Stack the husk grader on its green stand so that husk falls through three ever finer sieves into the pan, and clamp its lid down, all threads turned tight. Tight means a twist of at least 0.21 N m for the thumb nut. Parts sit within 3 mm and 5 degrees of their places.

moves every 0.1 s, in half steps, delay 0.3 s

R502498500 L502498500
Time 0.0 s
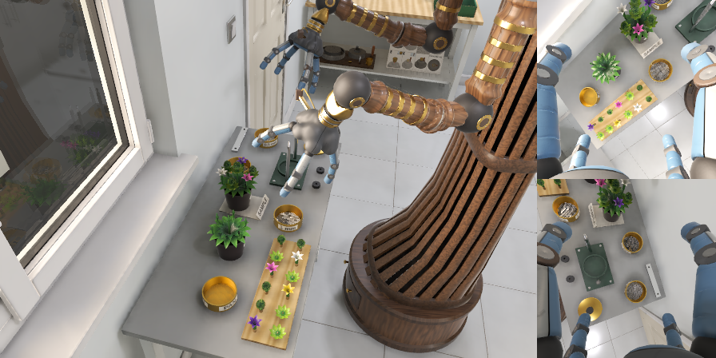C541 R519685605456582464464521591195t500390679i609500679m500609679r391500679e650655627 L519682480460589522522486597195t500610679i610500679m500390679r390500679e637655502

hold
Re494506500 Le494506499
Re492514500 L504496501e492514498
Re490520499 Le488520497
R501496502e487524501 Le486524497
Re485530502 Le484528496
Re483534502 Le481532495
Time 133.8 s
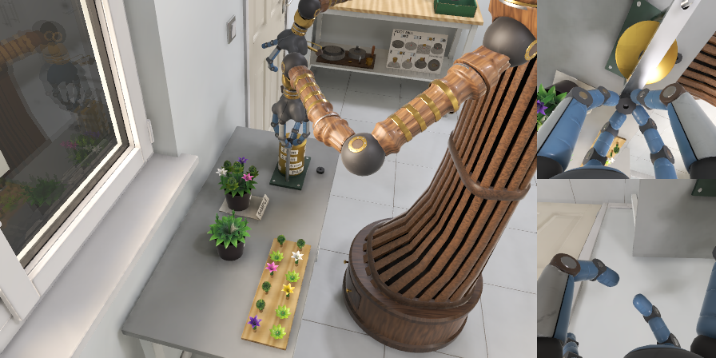C541 R512706658466594507421475445036t500472663i646500657m500528662r354500657e611636726 L520724563500600500556500583024t500523678i523494678m493479678r480505678e562666468

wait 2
L500498498500506500500
L500498500500524500500
L500498500500542500500e484476496
L500498500500548500500
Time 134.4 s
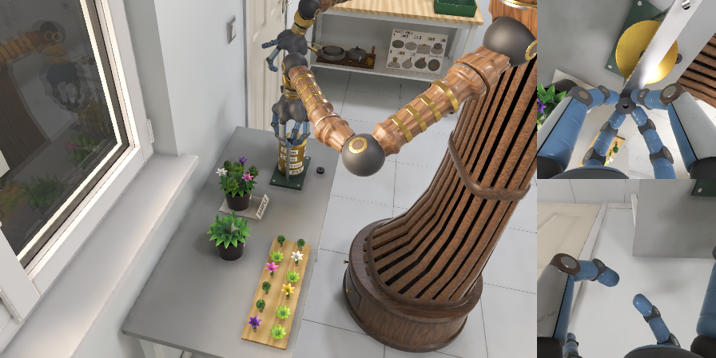C541 R512706658466594507421475445036t500472663i646500657m500528662r354500657e611636726 L520724563500600500552500585024t500523678i523495679m495479678r480503678e562666469

L500498500500546500500
L502498500500530500500
hold
Lt499487494i485515491m508515492r515496492
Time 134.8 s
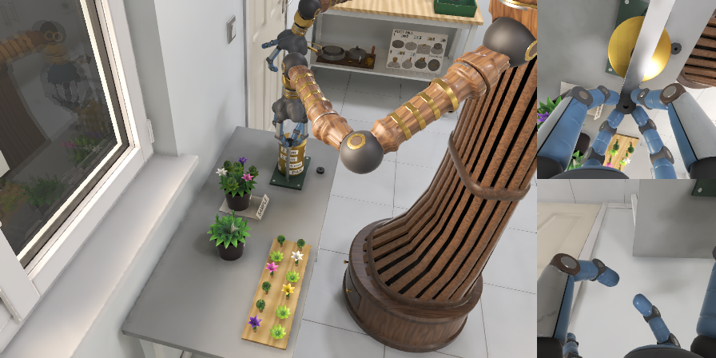C541 R512706658466594507421475445036t500472663i646500657m500528662r354500657e611636726 L520724563499600499573501569025t500524678i522495678m500479678r478498678e560662467

hold
Lt499490495i488506493m504511494r512497494
Lt500497498i496504498m502504498r504499498
L504496499t500501500i501500500m501500500r499500500
Lt500502500i502501500m501499500r499500500
R502494499 L504492499t500500499i500501500m501501500r500500499
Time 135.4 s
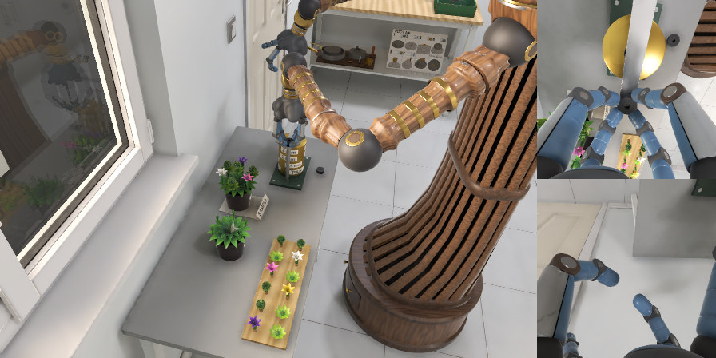C541 R512706658466594507421475445036t500472663i646500657m500528662r354500657e611636726 L520724563500600499578501563026t500524679i521493678m499478678r478496678e560662467

R501474504 L508470500502500500500t500500499i500501500m501500500e492484500
R498456514 L518446503502496500500t500504500i503501500m501497499r496500500
R494456540500506500500 L549446510500494500500t500510501i510504500m501489499r489501501e491486502
R490472563500514500500 L580468518500494500500t500514501i515504500m500484500r484502501e488476499
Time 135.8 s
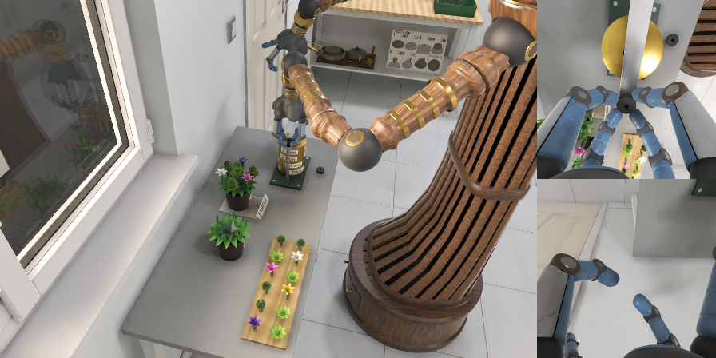C541 R512704658466594507420475445036t500472663i646500657m500528662r354500658e611635726 L520722564499600500578501562030t500525678i524494679m500476679r477496678e559660467

R489502567500514500500 L597502523500496498500t500509500i512504500r488503500e494490500
R491528558501510502500 L597532523500496498500r493502500e508522508
R494538532501506502500 L592556521500494498500t500501500e521546514
R499532510 L582570519500494498500i501501500e527550515
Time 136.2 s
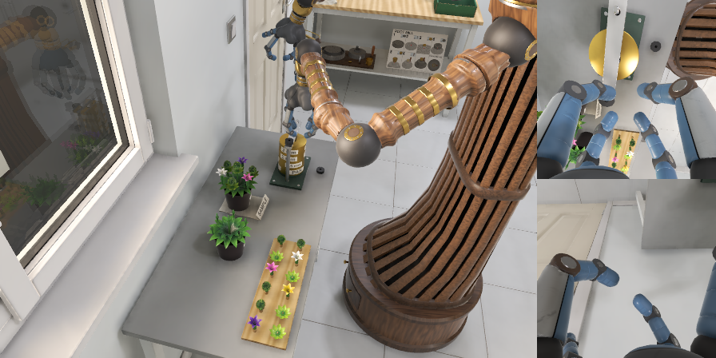C541 R510699670466594509417475451036t500472663i646500657m500528662r354500657e615632729 L535715567499600500576501565056t500539679i537498678m500463678r463498679e558657466

R500518500 L566584515500494498500r499501500e530552514
R503504497 L553594511e530550512
L538598506500496500500e531546508
L524594502500496500500e530540505
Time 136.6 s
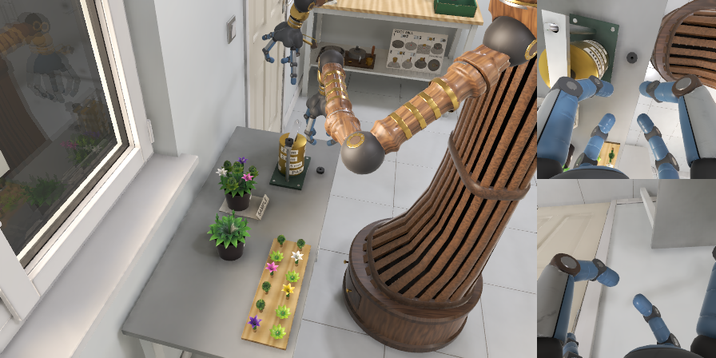C541 R509706675466593510416474453036t500472663i646500657m500528662r354500657e617635729 L552730572500600500573500568060t500540679i539499678m500460679r460500679e563667468

L512574501502496500500e522530504
L504552499e514518502
L500526498
hold
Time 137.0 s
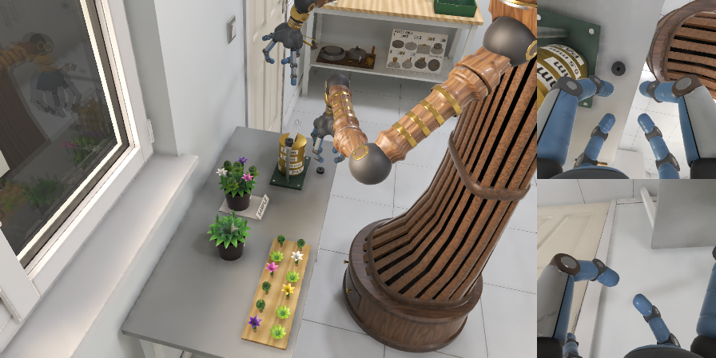C541 R509706675466593511416474453036t500472663i646500657m500528662r354500658e617636729 L558750573500600500571500570060t500540679i539500678m500460679r460500679e569676470

hold
hold
L504522499
L504544501
L502552500
